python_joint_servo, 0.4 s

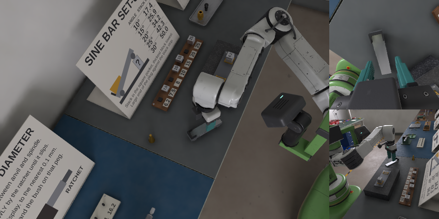R joints 22 108 -73 119 113 -96 36, 708 239 71, 0 -1 -100, 90 -43 1, 50. Torso joints 126. Camera 455 698 1175, 32 -33 -89, -81 -58 -7
arm.servo_j([0.384, 1.877, -1.280, 2.072, 1.977, -1.672, 0.624])
arm.gripper.move(0.050)
torso.move(0.126)

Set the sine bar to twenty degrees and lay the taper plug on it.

arm.servo_j([0.364, 1.876, -1.283, 2.064, 1.973, -1.671, 0.606])
arm.gripper.move(0.051)
torso.move(0.125)
